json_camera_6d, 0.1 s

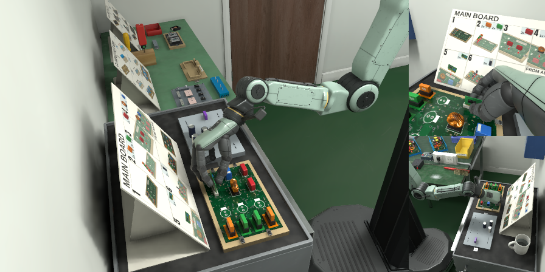R 25 115 954, 6 99 16, -98 9 -18, 7, tips 20 43 148, 31 70 150, 9 69 149, -13 51 70. Camera 710, -8 -79 -61
{"arm": {"position": [0.025, 0.115, 0.954], "rotation": [0.194, 0.146, -0.970, -0.979, 0.088, -0.182], "gripper": 0.007, "thumb": [0.020, 0.043, 0.148], "index": [0.031, 0.070, 0.150], "middle": [0.009, 0.069, 0.149], "ring": [-0.013, 0.051, 0.070]}}

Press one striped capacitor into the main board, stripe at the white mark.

{"arm": {"position": [0.024, 0.114, 0.953], "rotation": [0.193, 0.145, -0.970, -0.979, 0.087, -0.182], "gripper": 0.009, "thumb": [0.019, 0.042, 0.149], "index": [0.031, 0.071, 0.150], "middle": [0.009, 0.070, 0.150], "ring": [-0.014, 0.050, 0.076]}}
